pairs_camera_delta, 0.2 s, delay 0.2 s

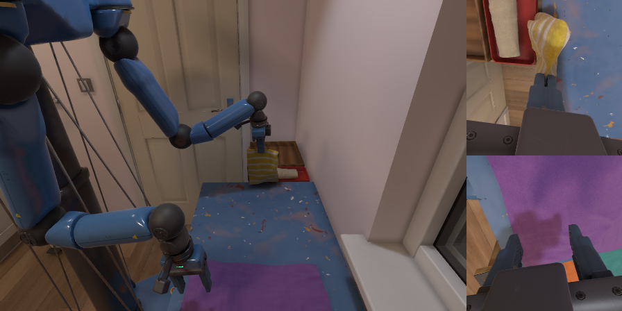R -98 332 624, 19 86 47, 98 -14 -15, 60. L 119 -25 1044, 14 80 59, -20 61 -77, 2. Base. Camera 1504, -5 -87 -48

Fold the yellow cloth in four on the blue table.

R: position x=+0 y=+0 z=+0 | L: position x=+16 y=-15 z=+3 rotation rx=+1.6 ry=+15.2 rz=+6.8 grip=+1 | base forward=+0 left=+0 turn_left=+0.0
